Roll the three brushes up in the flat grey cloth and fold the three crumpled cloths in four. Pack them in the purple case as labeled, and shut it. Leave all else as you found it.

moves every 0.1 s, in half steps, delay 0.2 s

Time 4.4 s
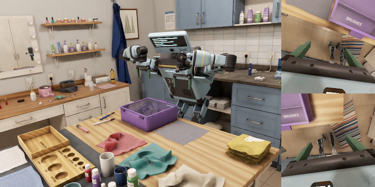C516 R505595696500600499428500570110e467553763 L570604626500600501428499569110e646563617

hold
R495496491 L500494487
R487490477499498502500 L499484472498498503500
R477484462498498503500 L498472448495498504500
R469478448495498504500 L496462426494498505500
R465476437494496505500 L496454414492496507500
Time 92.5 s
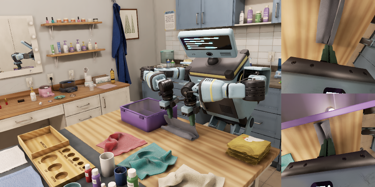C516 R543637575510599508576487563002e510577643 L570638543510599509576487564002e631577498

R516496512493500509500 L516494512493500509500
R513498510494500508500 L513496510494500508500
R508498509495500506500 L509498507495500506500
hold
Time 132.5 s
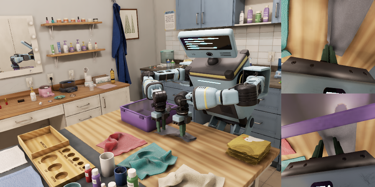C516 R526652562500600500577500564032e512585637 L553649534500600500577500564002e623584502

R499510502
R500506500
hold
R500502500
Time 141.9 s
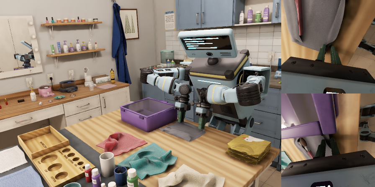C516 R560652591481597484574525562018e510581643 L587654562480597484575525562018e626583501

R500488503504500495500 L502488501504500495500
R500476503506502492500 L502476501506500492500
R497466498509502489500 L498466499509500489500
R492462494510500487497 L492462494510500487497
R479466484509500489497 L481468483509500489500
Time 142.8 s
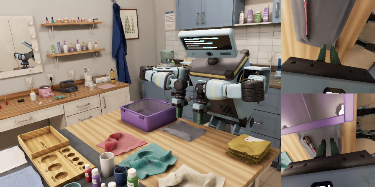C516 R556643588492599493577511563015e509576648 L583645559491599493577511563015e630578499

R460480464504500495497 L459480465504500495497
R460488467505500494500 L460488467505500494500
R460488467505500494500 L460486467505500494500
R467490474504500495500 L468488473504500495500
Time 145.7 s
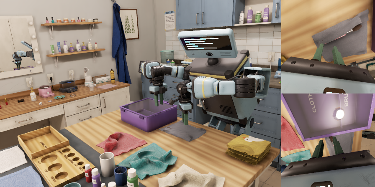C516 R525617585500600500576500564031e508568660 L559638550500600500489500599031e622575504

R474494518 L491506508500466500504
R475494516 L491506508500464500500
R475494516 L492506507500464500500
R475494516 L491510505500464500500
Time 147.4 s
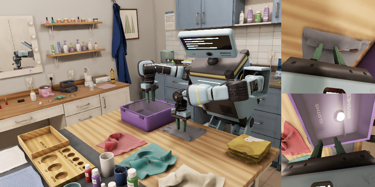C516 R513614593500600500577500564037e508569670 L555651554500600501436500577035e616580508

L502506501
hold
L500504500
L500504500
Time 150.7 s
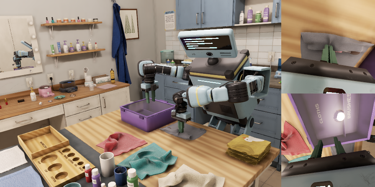C516 R513614593500600500577500564037e508569670 L554653554500600500436500577002e615582508

L492472494498500499500
L488470493
L482472491
L479478488
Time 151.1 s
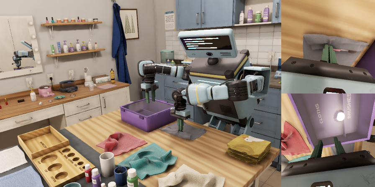C516 R513614593500600500577500564037e508569670 L553648553500600500436500577002e615580508

L475484486
L472488484
L471494482
L472502484
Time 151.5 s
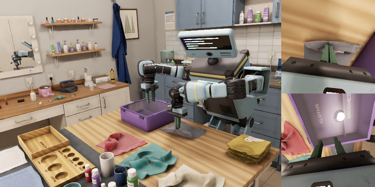C516 R513614593500600500577500564037e508569670 L548644550501600500436501577002e614578510

L473506482
L475510480e490502510
L475516483
L477518484
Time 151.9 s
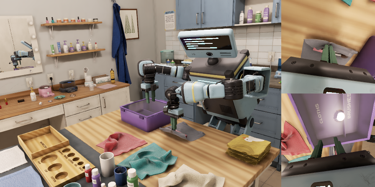C516 R513614593500600500577500564037e508569670 L542644546501600500436501577002e611579512

L479522484
L479524484
L481526485
L485528486
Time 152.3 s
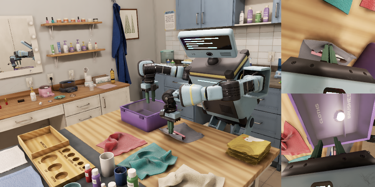C516 R513614593500600500577500564037e508569670 L537649543501600500436501577002e609581514

L486528489
L489524491
L494518495
L497510498
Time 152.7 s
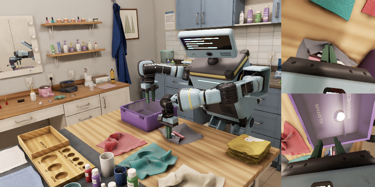C516 R513614593500600500577500564037e508569670 L534655540501600500436501577002e607586516

hold
hold
hold
hold
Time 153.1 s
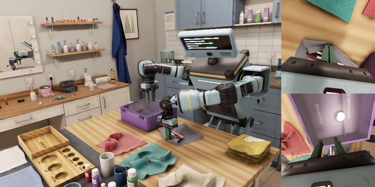C516 R513614593500600500577500564037e508569670 L534656539500600499436501577002e606587517

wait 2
L500500500502500501523
L498500499502500501540
L498500499500500500540
L498500499500500500533
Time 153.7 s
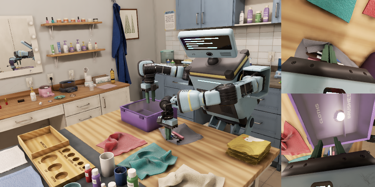C516 R513614593500600500577500564037e508569670 L534656540500600500436500577010e606587517

hold
hold
hold
hold
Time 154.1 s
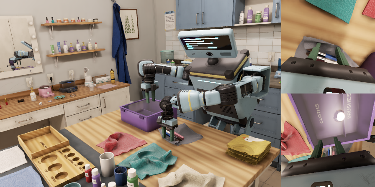C516 R513614593500600500577500564037e508569670 L533656539500600500436500577050e606587517

L500486500
L502470501500500500497
L506454505e506468495
L513444510500500500495
L521442519
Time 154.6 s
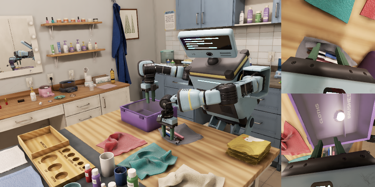C516 R513614593500600500577500564037e508569670 L533653539500600500436500577047e607586517

L528446529501500498494
L531450532
L532452530500500500497
L526460525
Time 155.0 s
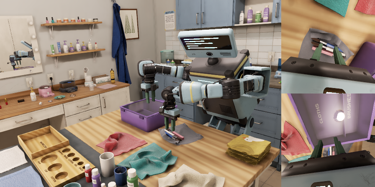C516 R513615593500600500577500564037e508569670 L538641543500600500436499577036e609578514

L518474519
L510486510
Le500490503
hold
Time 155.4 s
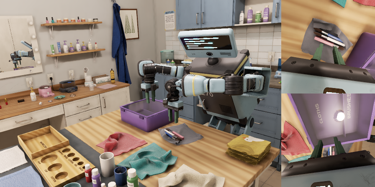C516 R513614593500600500577500564037e508569670 L543633549500600500436499577033e612574513

hold
R506500499500500500497 L506502499500508500500
R511502499500500500494 L514502495500516500495
R518502496 L523504493500526500500
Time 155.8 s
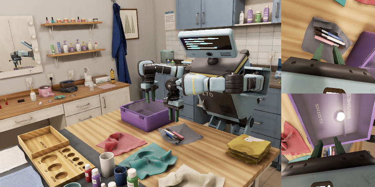C516 R513614593500600500577500564037e508569670 L543632549500600501436499577033e612572513

R524502496500500500497 L529504492498532499493
R528502496 L531504493498534499500
R528504496500500500497 L531504493500536500497
R525504497 L531504493500536500500
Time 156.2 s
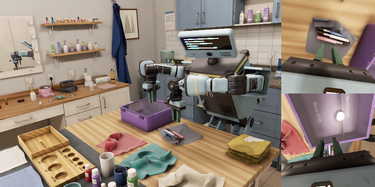C516 R517615592500600500577500564028e508569668 L549633548500600500453500588026e616573509

R525504497500500500496 L530504490500536500497e522498484
R526502495 L530504490501536498500
R526502495500500500497 L531504493501534498497
R525504497 L532506492500534500500
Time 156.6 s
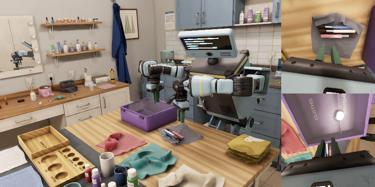C516 R522616592500600500577500564021e508569667 L554634546500600500475500597020e620574506

R525504497500500500496 L532504492498536499500
R526502495 L531504493498536499500
R526502495500500500497 L531504493500534500495
R531504496 L531506493500534500500
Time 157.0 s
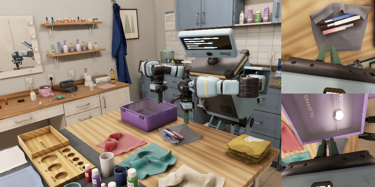C516 R528616591500600500577500564014e508568665 L561635545500600500502500600017e625575502

R535506497 L528508494500536500500e523502487
R544510496 L525512497500536500500e517504491
R552514495498500499497e504492478 L523516500500534500496e515506491
R561516494 L522518502500534500500
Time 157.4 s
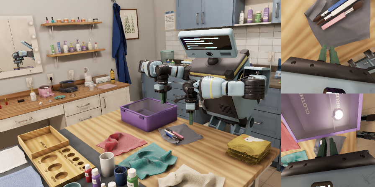C516 R535617590500600500577500564011e508568662 L568636543500600500528500596012e631576499

R563518493500500500500 L522520502500536500500
R565520495 L522524504500536497500
R565520495500500500494 L520522503498534499495
R562522495 L518520503500534500500
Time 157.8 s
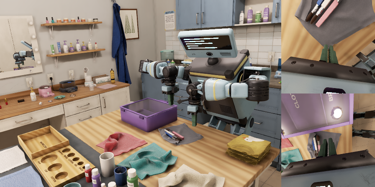C516 R547621589500600500577500564006e509567656 L572640543500600500552500585005e634578497

R558526494 L518522503500534500500
R545538494 L513524503500526500500
R530552498 L510524500500514500500
R516564499e500530480 L504524501
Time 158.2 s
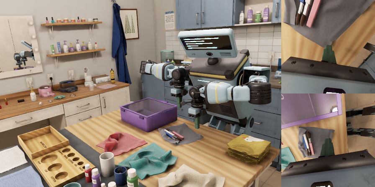C516 R560626587499600500577500564000e511567647 L577645544500600500573500569000e636581495

R506572499e497534488 L502526501e496506502
R502578501e497540490 L500526500500500500500e496498502
R500576500 L498524499e496510502
R500564500 L500522500
